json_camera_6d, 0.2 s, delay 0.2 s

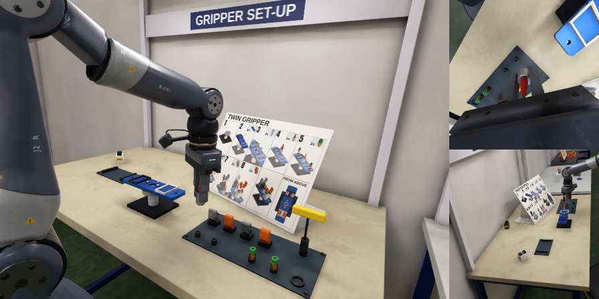R -59 112 610, -5 97 25, -47 -24 85, 23. Base. Camera 373, 5 -96 -26
{"arm": {"position": [-0.059, 0.112, 0.610], "rotation": [-0.881, 0.072, -0.467, -0.470, -0.245, 0.848], "gripper": 0.023}, "base": [0.000, 0.000, 0.000]}

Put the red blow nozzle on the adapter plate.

{"arm": {"position": [-0.143, 0.078, 0.672], "rotation": [-0.680, 0.150, -0.718, -0.731, -0.215, 0.647], "gripper": 0.001}, "base": [0.000, 0.000, 0.000]}
